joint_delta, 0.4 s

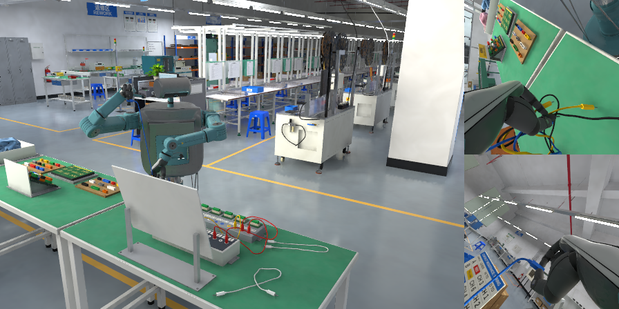R joints 97 43 -38 126 31 -93 50, 525 -211 570, 82 0 -58, 58 1 82, 0, tips 19 35 106, 19 55 108, 7 45 62. L joints 96 7 -98 84 87 -53 -55, 503 -86 126, 53 2 -85, 48 81 32, 0, tips 15 -35 124, 16 -56 126, 7 -43 68. Torso joints 290. Base. Camera 2350 -47 832, -94 18 -28, 18 98 1

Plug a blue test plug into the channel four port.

R506497501494503498497499t502516493i504483485m500500500 L498499498501497502503500t504474489i505525488m500500495
